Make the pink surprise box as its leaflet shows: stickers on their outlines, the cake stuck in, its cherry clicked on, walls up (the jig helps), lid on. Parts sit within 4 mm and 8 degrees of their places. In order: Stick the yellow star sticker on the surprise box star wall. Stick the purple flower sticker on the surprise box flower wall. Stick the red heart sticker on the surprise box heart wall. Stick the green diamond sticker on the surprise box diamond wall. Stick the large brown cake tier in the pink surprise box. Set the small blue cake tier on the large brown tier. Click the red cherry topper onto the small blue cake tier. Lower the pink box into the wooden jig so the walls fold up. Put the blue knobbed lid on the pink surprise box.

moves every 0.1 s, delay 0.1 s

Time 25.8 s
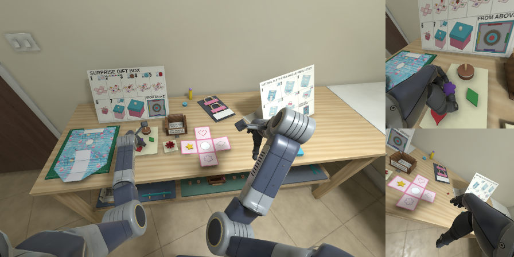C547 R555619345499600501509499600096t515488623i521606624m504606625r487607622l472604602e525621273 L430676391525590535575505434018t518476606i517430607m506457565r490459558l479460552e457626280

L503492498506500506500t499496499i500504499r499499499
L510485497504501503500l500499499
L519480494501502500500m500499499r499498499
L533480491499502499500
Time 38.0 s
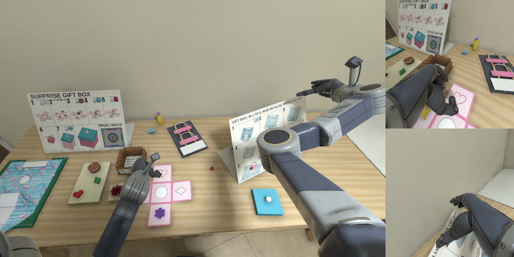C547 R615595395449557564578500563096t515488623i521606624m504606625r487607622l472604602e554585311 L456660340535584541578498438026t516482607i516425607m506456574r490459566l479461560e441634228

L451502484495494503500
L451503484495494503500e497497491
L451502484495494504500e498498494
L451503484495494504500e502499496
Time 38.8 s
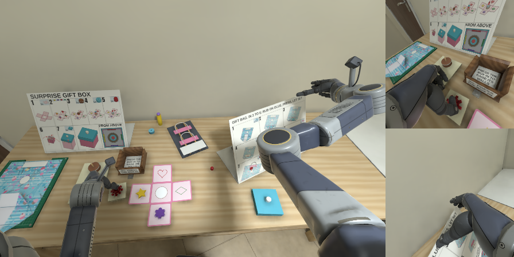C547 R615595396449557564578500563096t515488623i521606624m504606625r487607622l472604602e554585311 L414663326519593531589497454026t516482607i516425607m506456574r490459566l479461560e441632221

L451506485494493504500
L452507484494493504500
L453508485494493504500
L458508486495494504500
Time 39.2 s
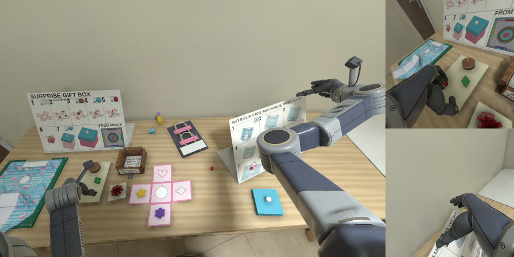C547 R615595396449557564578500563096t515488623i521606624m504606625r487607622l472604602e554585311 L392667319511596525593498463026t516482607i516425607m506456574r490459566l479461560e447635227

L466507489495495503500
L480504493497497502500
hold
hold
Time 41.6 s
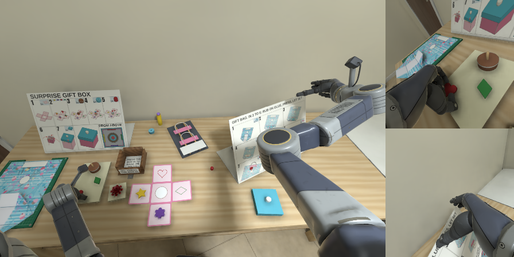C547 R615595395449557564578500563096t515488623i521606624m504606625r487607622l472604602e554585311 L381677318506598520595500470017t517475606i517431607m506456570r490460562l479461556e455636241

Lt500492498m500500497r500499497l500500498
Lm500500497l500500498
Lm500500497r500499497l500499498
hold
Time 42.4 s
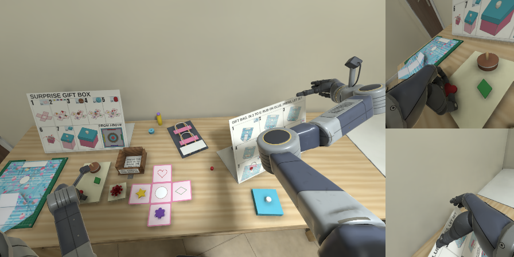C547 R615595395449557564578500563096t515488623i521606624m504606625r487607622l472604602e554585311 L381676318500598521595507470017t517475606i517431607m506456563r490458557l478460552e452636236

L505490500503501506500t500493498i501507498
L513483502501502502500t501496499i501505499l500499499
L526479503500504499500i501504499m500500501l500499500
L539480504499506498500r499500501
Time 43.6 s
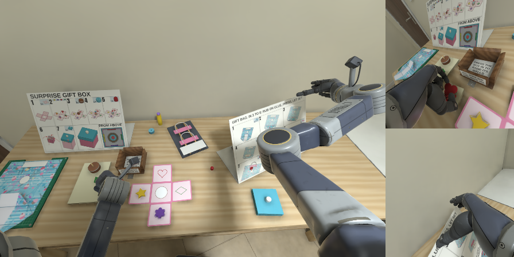C547 R615595396449557564578500563096t515488623i521606624m504606625r487607622l472604602e554585311 L428663326504598521587507452017t517475607i518431608m506455563r490457556l478458551e439633224

L549506515499506498500t500496498i500504498
L548509518499506498500m500501501
L546512522499506498500t500496499r500501501l500500501
L542515525499505498500
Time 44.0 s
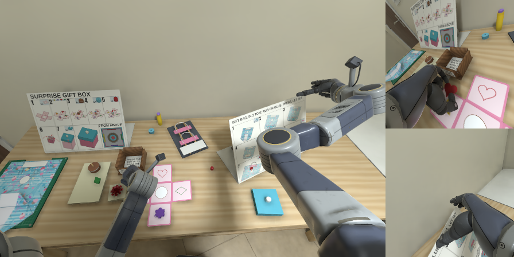C547 R615595396449557564578500563096t515488623i521606624m504606625r487607622l472604602e554585311 L450666333508598519583504444017t517475606i517431607m506455563r490457556l478458551e444635233

L535516526499504498500m500500501
L528515524499504498500l501500501
L518510517500503498500t501495498l501500500
L507504507t501494498i501506498m500500499r500499499
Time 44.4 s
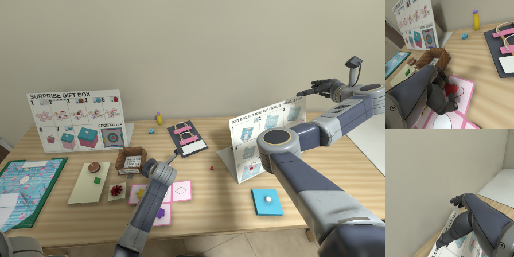C547 R615595395449557564578500563096t515488623i521606624m504606625r487607622l472604602e554585311 L464673344511598517579501439017t517475607i517431607m506455564r490458557l478459552e455636244

Ll500500499
Lt500493498
Lt500496499i501504499
Lm500500501
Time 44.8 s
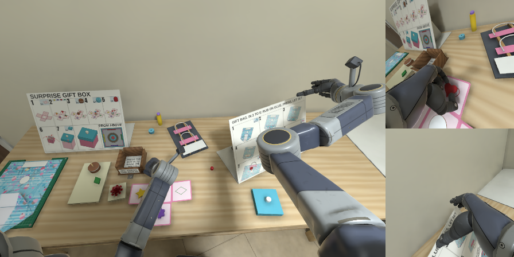C547 R615595395449557564578500563096t515488623i521606624m504606625r487607622l472604602e554585311 L465674346512598517579501439017t518475606i517431607m506455563r490457556l478459551e456636245

L500501499r500501501l501500501
L500505498500502500500i500504499
L499509497500504500500
L499510498500503500500
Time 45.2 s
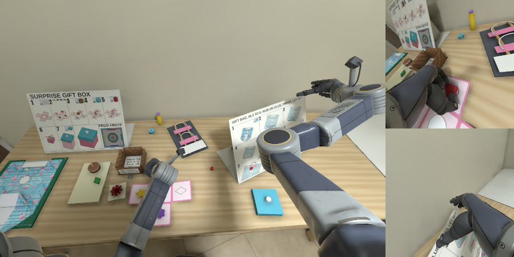C547 R615595395449557564578500563096t515488623i521606624m504606625r487607622l472604602e554585311 L465675345513598517578501437017t517475607i517431608m506455564r490458557l478459552e456636245

L499509499
L499507500
L499505499
hold
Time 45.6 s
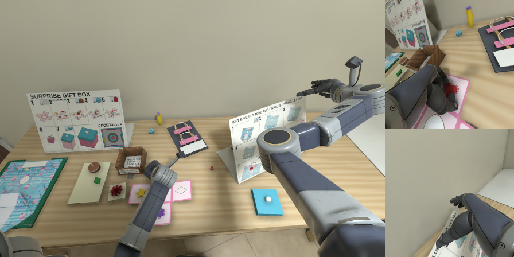C547 R615595395449557564578500563096t515488623i521606624m504606625r487607622l472604602e554585311 L465679345513598516577501436017t517475607i517431608m506455564r490458557l478459552e455636244

Lt500497499i501503499
Lt500499500i500501500
Lt500501500i500499500
Lt499503500i499498500
Lt499504501i499496500
Lt499504501
Lt500504501i500497500
hold
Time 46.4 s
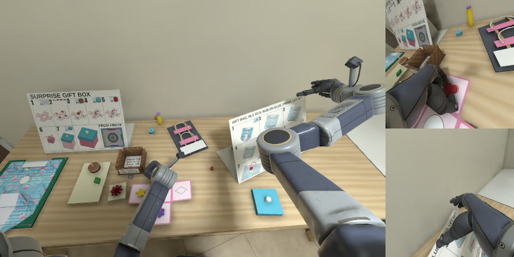C547 R615595395449557564578500563096t515488623i521606624m504606625r487607622l472604602e554585311 L465679345513598517577501436021t517477606i517428608m506455564r490458557l478459552e455636244

Lt500504500i500499500
Lt499503500
Lt499503500
Lt500502500
hold
L500499499t499500500i500502499m500501510r500502508l500502507
L500493499t499496500i500505499m500501508r500502506l501502506
L501487499t500492499i501508498m500500503r500500502l500501502
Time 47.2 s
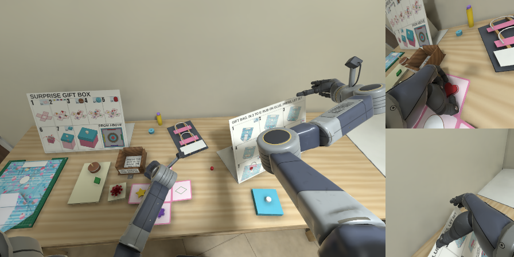C547 R615595395449557564578500563096t515488623i521606624m504606625r487607622l472604602e554585311 L465679345513598516577501436025t517481606i517426607m506456566r490458559l478459553e455636244

L505488495t500499500i500498500m500500503r500500502l500500502
L510493490i499495501
L512498487t500504501r500501503l500500502
L511502487r500500502l500500501
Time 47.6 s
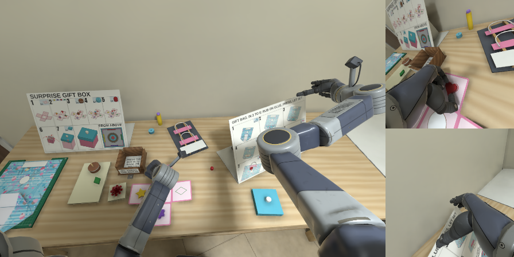C547 R615595395449557564578500563096t515488623i521606624m504606625r487607622l472604602e554585311 L467675343513598517577501436021t516478606i517428607m506457573r490460564l478461558e454636243

L507505492l501500501
L503507497
L501508499
L499507499
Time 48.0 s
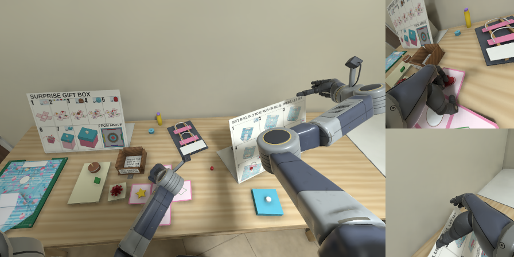C547 R615595395449557564578500563096t515488623i521606624m504606625r487607622l472604602e554585311 L471677340513598517577501436024t517480607i516426608m506457574r490460566l479461559e452636242

hold
L499501498i500500501
L499493499
L499484499i500500502
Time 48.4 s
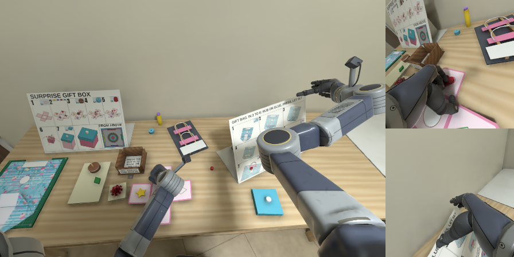C547 R615595395449557564578500563096t515488623i521606624m504606625r487607622l472604602e554585311 L471678340513598517577501436023t517480607i517426607m506457574r490460566l479461559e452636242

L500486499i500500501
hold
hold
Li500500499
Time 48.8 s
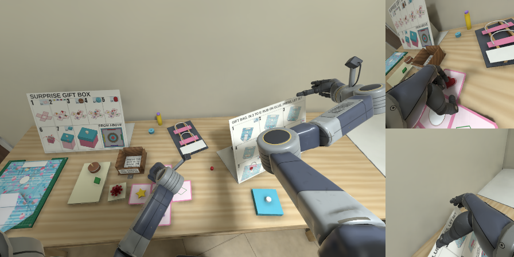C547 R615595395449557564578500563096t515488623i521606624m504606625r487607622l472604602e554585311 L471674340513598517577501436024t517480607i516426608m506457574r490460566l479461559e453636242

L496498499500499500500
L483489493502494500500
L467481488504489499500
L455481486504486498500
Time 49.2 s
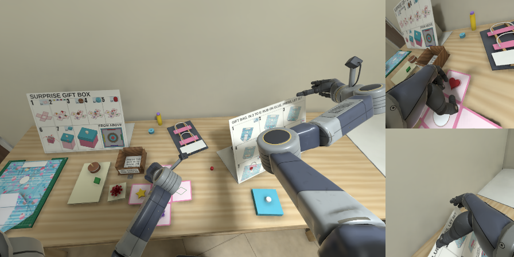C547 R615595395449557564578500563096t515488623i521606624m504606625r487607622l472604602e554585311 L466671338512597519581502441023t517480607i517426607m506457574r490460566l479461559e451636241

L449484488504484498500t500499500
L447487492505484498500t500497499i500503499
L447491494505484499500t500498500i500502500
L446495496504485499500t500497500i500502500
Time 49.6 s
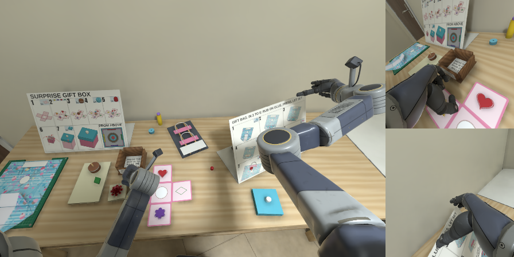C547 R615595395449557564578500563096t515488623i521606624m504606625r487607622l472604602e554585311 L444664334509595528592503461021t517478606i517427607m506457574r490460566l479461559e446636235

L446497497504485499500t500501500i500499501
L445500496505485499500t500498499i500503499m500500499r500500499l500500499
L445503496505485499500t500502500i500500501m500500501r500501500l500501500
L446507495505484498500t500498499i500503499m500500499r500500499
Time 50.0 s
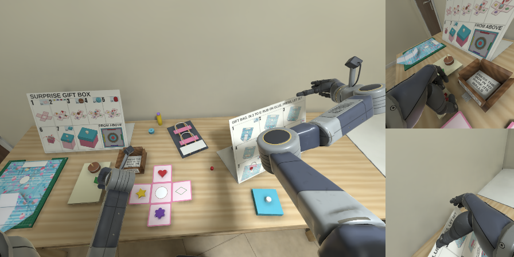C547 R615595395449557564578500563096t515488623i521606624m504606625r487607622l472604602e554585311 L420664332504593536598503483019t517477606i517429607m506457574r490460566l479461559e447635232

L449509494505484499500t500501501i500499501m500500501r500500501l500500501
L455511493505485499500
L463511492504487499500
L479507494502492500500
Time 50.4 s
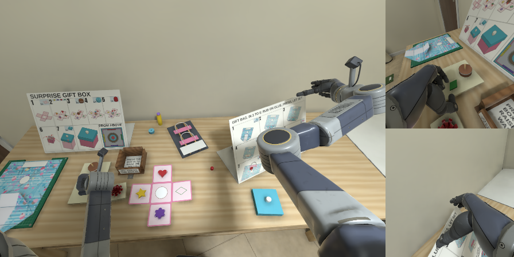C547 R615595395449557564578500563096t515488623i521606624m504606625r487607622l472604602e554585311 L399668330497591542600500506020t517477607i517429608m506457574r490460566l479461560e450636234

hold
L500499499
hold
L500501501
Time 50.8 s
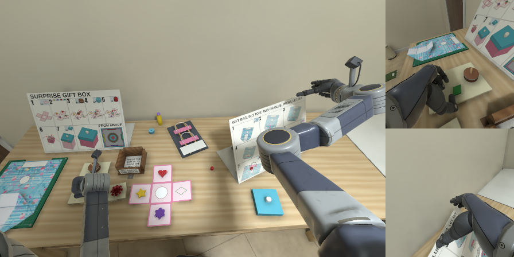C547 R615595395449557564578500563096t515488623i521606624m504606625r487607622l472604602e554585311 L396669329495590543599501510020t517478607i517429608m506457574r490460566l479461560e451636235

L499508509
L499515516501500499500
L499517513
L499514505
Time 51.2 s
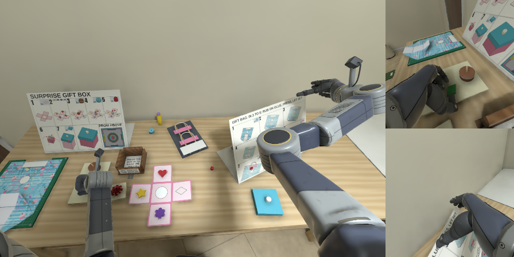C547 R615595395449557564578500563096t515488623i521606624m504606625r487607622l472604602e554585311 L396673334496590544600500510020t517478607i517429608m506457574r490460566l479461560e453636240

L499508500
hold
hold
Lt500496500i500504500
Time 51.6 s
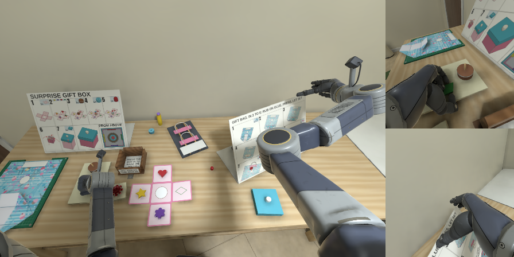C547 R615595395449557564578500563096t515488623i521606624m504606625r487607622l472604602e554585311 L395676335496590544599500510020t517478607i517429608m506457574r490460566l479461560e454636241

Lt500488500i501512500
hold
Li500505500
Lt500500499i501502498
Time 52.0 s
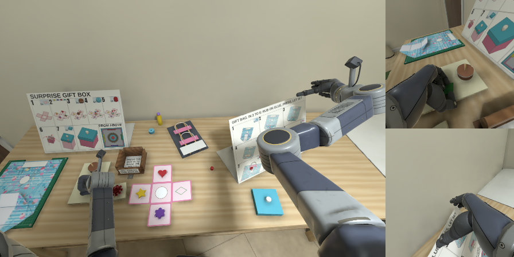C547 R615595396449557564578500563096t515488623i521606624m504606625r487607622l472604602e554585311 L395676334496590544599500510010t517471607i517435609m506457574r490460566l479461560e454636241

Lt500500497i501506496m500500497r500500498l500500498
Lt500496496i502510495r500500497l501500497
Lt500495497m500500497
Lt501491497i502511496m500500497r500500497l501499497
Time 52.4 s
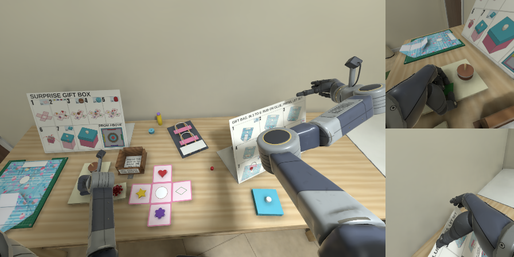C547 R615595395449557564578500563096t515488623i521606624m504606625r487607622l472604602e554585311 L395676334496590544599500510011t518472606i518436607m506457572r490460564l479461558e454636241

Li502512496m500500497r500500497
Lt500493497i502511496m500500497l500500498
Lt500492496i502511495m500500497r500500497l500500498
Lt500491496i502512495m500500497l500500498
L501500500500500501500m500500497r500499497l500499498
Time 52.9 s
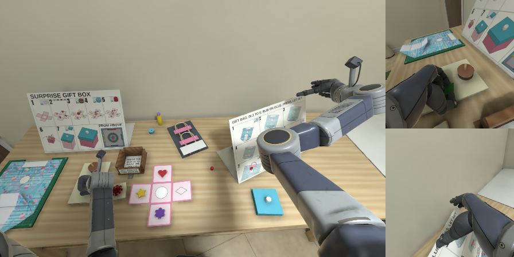C547 R615595396449557564578500563096t515488623i521606624m504606625r487607622l472604602e554585311 L395676334496590544599500510010t518472607i518436608m506457568r490460561l479460555e454636241

L501499500500500504500m500500497r500499497l500499498
L502498500499501508500
L502495500499501509500
L502492499500500508500t500494497i501509496m500499498r499499499l500499498
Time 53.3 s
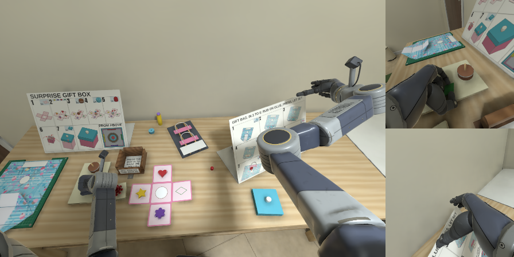C547 R615595396449557564578500563096t515488623i521606624m504606625r487607622l472604602e554585311 L395676334490590543599506510010t518471607i518437609m506456564r490459557l479459552e453636240

L502487499500503505500t499497498i500506497
L504483498500507501500l500499499
L508484497500513499500m500499500r500498499
L512486497500517499500e485497479
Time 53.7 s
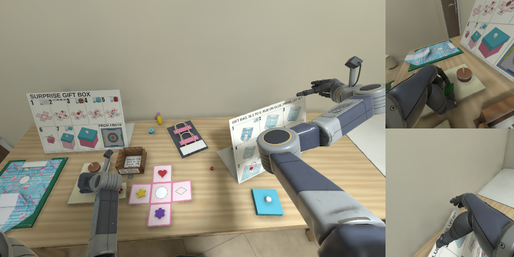C547 R615595395449557564578500563096t515488623i521606624m504606625r487607622l472604602e554585311 L397671334486589543599513505011t518472607i518436609m506456563r490458556l478458551e452636237

L514488497500518499500
L517489497501519499500
L519491496500519498500
L521491497500519498500
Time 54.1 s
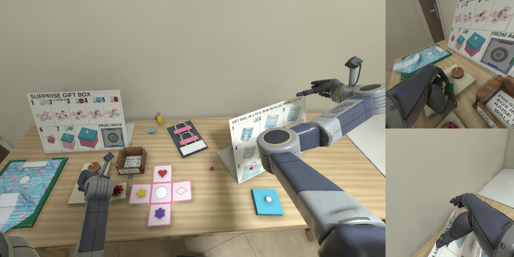C547 R615595395449557564578500563096t515488623i521606624m504606625r487607622l472604602e554585311 L403666333499589545597512478011t518472607i517436609m506455563r490457556l478458551e445634227

L522492497500519499500
L524494496500519499500
L526495496500518499500e482492487
L527496496499518499500e480492489
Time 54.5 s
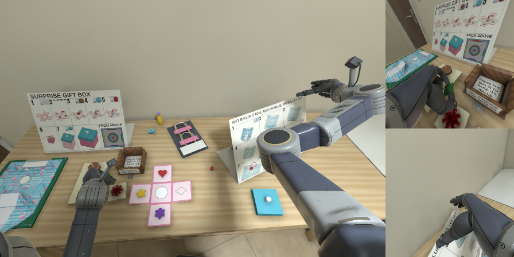C547 R615595396449557564578500563096t515488623i521606624m504606625r487607622l472604602e554585311 L414663332513589543587510452011t518472607i517436609m506455563r490457556l478458551e439631219

L528497496499519498500
L529498496499519498500
L530498495500519499500
L531499495500519499500
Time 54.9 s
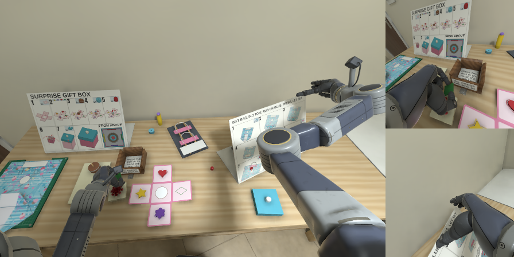C547 R615595396449557564578500563096t515488623i521606624m504606625r487607622l472604602e554585311 L427661331526590536571508430011t518472607i517436609m506455563r490457556l478458551e430628215

L532501496499518499500
L532501496499518499500e480494506
L532502496499519499500e478494509
L533503496499519499500e481495512
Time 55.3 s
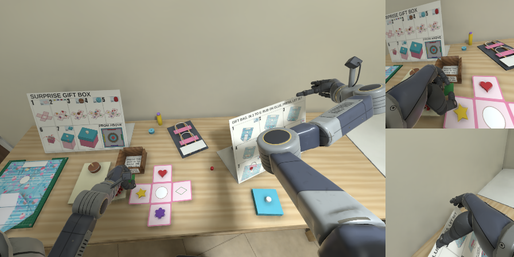C547 R615595396449557564578500563096t515488623i521606624m504606625r487607622l472604602e554585311 L441662329536590527548507413011t518472607i517436609m506455563r490457556l478458551e422625215

L533504496499518499500e483497514
L533504496499518500500e484497517
L533505496499519500500
L533506496499519500500
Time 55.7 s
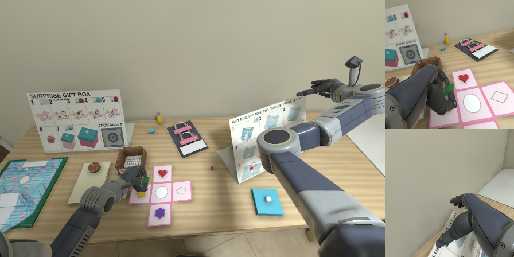C547 R615595396449557564578500563096t515488623i521606624m504606625r487607622l472604602e554585311 L456663328542590514522505403011t518472607i517436609m506455563r490457556l478458551e414623220

L533507496499518500500
L533506496499518499500
L531507496499519499500
L530508497499519500500e493499531
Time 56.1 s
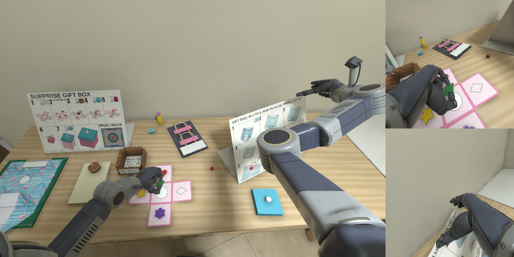C547 R615595396449557564578500563096t515488623i521606624m504606625r487607622l472604602e554585311 L470666326544590500494503400011t518472607i517436609m506455563r490457556l478458551e410623230

L529508497499518500500i501507497e495500532
L528509497499518500500e505505527
L527509497500518501500e518511521
L525508497500517500500e524514516
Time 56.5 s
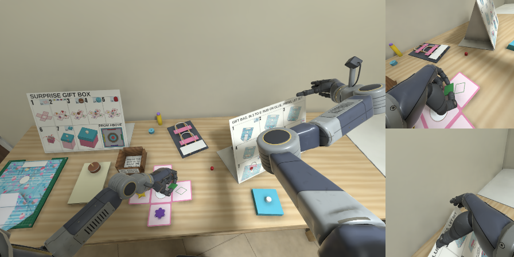C547 R615595395449557564578500563096t515488623i521606624m504606625r487607622l472604602e554585311 L483670325542590485466501406011t518472607i517436609m506455563r490457556l478458551e409623243

L515505497500511500500t500495497i502508496e517509509
L505502498t499497498i501506497
hold
hold
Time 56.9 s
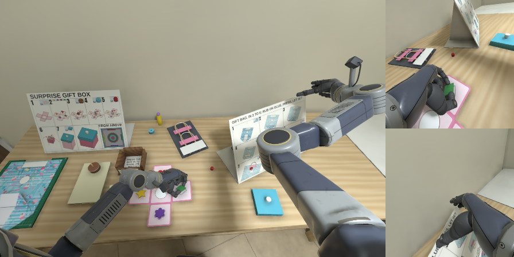C547 R615595395449557564578500563096t515488623i521606624m504606625r487607622l472604602e554585311 L490673324538590478451500413011t518472607i518436609m506455563r490457556l478458551e415627247

L499505498500499500500t500497498e504503497
L499511498e509505494
L499512498500499500500e511506494
L500509499e511505495
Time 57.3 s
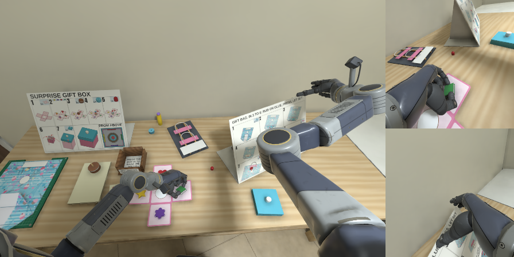C547 R615595395449557564578500563096t515488623i521606624m504606625r487607622l472604602e554585311 L490675324538590479451500413011t517472607i517436609m506455563r490457556l478458551e417628245

L499507499e510505496
L500505499e509504497
Le506503498
Li501505498
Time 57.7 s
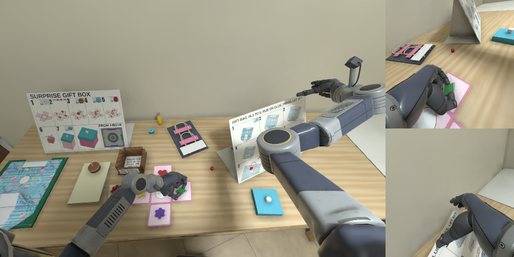C547 R615595395449557564578500563096t515488623i521606624m504606625r487607622l472604602e554585311 L490679324539590479452500412011t518472607i517436609m506455563r490457556l478458551e421630243

Lt500499499i500502499
Lt500501500i500499500
Lt500503500i500498500
Lt499504500i499496500
Lt499505500i499495500
Lt499503500i499494499m500501505r500502503l500502503
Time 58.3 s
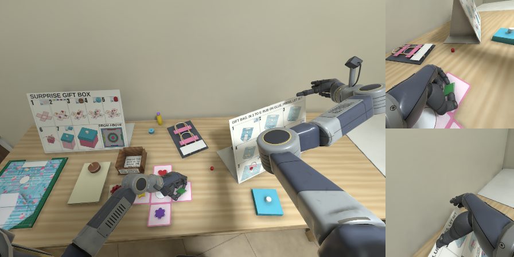C547 R615595395449557564578500563096t515488623i521606624m504606625r487607622l472604602e554585311 L490679324539590479452500412015t518474607i517434609m506455563r490457556l478458551e422630243

Lt500501500i500495499m500502507r500501503l500501503
Li500496499m500502507r500502507l501502506
Li500500499m500500506r500501503l501501503
Li500502500m500500505r500503504
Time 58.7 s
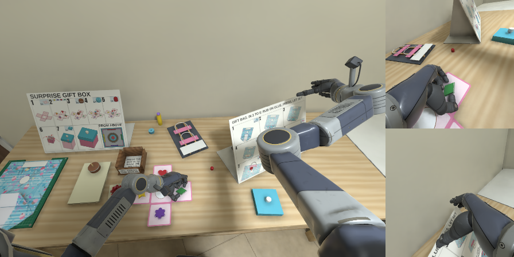C547 R615595395449557564578500563096t515488623i521606624m504606625r487607622l472604602e554585311 L490679324538590479452500412019t517477607i517428607m506457569r490458559l478459554e422630243

Lt500499499r500501503l500500502
Lr500501503
hold
Lr500500502l500500502e513505495
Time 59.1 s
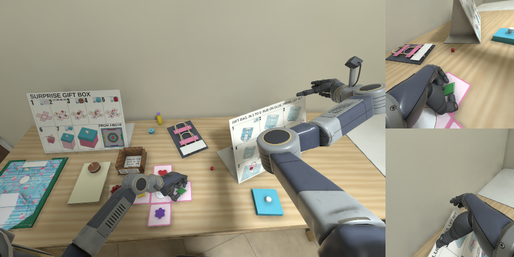C547 R615595395449557564578500563096t515488623i521606624m504606625r487607622l472604602e554585311 L490679324538590479452500412018t517476606i517430607m506457574r490460564l478460557e422630243

Le527509489
Le532510489
Ll501501501e532509491
Le531507492
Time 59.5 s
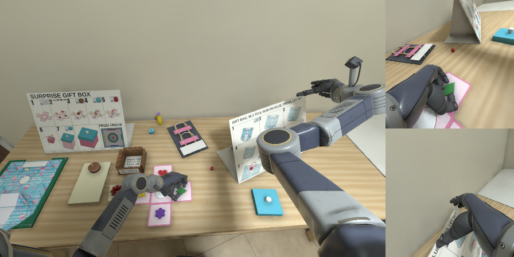C547 R615595395449557564578500563096t515488623i521606624m504606625r487607622l472604602e554585311 L490679324539590479452500412017t517476606i517430607m506457574r490460566l478460559e431633239

Le528505494
Le524503496
Le519502498
Le515501499
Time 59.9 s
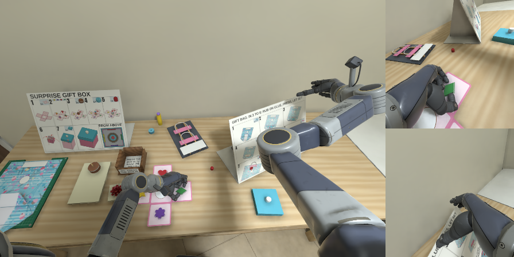C547 R615595395449557564578500563096t515488623i521606624m504606625r487607622l472604602e554585311 L490679324539590479452500412017t517476606i517430607m506457574r490460566l479461560e442636237

hold
L499496499e511501500
L500489500
L502486505
